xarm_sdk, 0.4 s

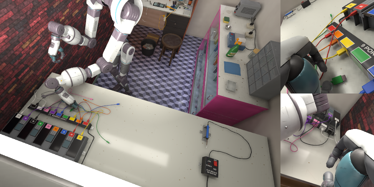R 548 -54 199, 0 -1 -100, 94 34 0, 2, tips 24 42 133, 27 75 135, 9 54 93. L 696 292 23, 7 12 -99, 40 -91 -8, 12, tips 24 -36 133, 26 -81 135, 8 -54 93. Base. Camera 647 985 1102, -37 -34 -86, -73 68 5
right.set_servo_cartesian([547.6, -53.6, 199.3, -179.9, 0.3, 109.9])
right.set_gripper_position(16)
right.move_thumb(24.2, 41.8, 133.0)
right.move_index(26.9, 74.6, 135.5)
right.move_middle(8.5, 54.2, 92.6)
left.set_servo_cartesian([696.5, 291.6, 23.1, -175.3, -6.5, 23.4])
left.set_gripper_position(83)
left.move_thumb(24.1, -35.6, 132.9)
left.move_index(26.2, -80.7, 135.1)
left.move_middle(8.2, -54.5, 93.2)
base.move(0.0, 0.0, 0.0)

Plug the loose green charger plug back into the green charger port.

right.set_gripper_position(12)
right.move_thumb(23.9, 41.1, 132.9)
right.move_index(26.7, 74.1, 134.8)
right.move_middle(7.8, 54.2, 92.9)
left.set_servo_cartesian([707.6, 292.3, -2.5, -172.0, -7.0, 22.9])
left.set_gripper_position(85)
left.move_thumb(23.5, -35.3, 133.0)
left.move_index(26.3, -81.3, 135.2)
left.move_middle(8.2, -54.9, 92.9)
